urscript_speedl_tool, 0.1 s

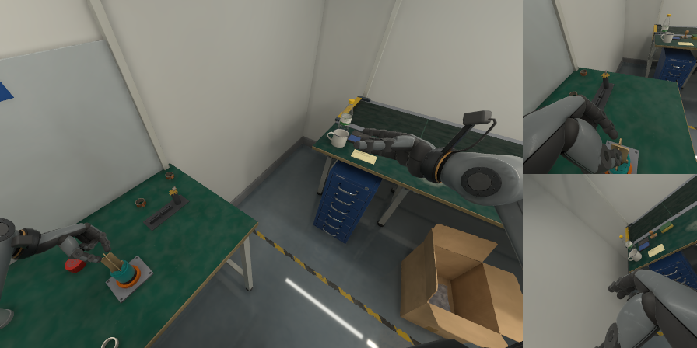R 237 288 402, -85 20 49, 53 34 78, 96, tips 17 -13 122, 29 106 123, 6 107 125, -18 107 121. L -439 557 260, 49 85 -19, -3 -21 -98, 6, tips 17 -31 124, 25 -62 125, 6 -44 74, -13 -40 66. Base. Head -10 45. Camera 726, 0 70 71, 100 0 0

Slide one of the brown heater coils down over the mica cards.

speedl(in_tool([0.000, 0.000, 0.000, 0.00, 0.00, 0.00]), a=5) # right
rq_move(0) # right
set_thumb([0.000, 0.000, 0.000]) # right
set_index([0.000, 0.000, 0.000]) # right
set_middle([0.000, 0.000, 0.000]) # right
set_ring([0.000, 0.000, 0.000]) # right
speedl(in_tool([0.000, 0.000, 0.000, 0.00, 0.00, 0.00]), a=5) # left
rq_move(242) # left
set_thumb([0.000, 0.000, 0.000]) # left
set_index([0.000, 0.000, 0.000]) # left
set_middle([0.000, 0.000, 0.000]) # left
set_ring([0.000, 0.000, 0.000]) # left
set_base([0.000, 0.000, 0.00])
set_head([0.00, 0.00])
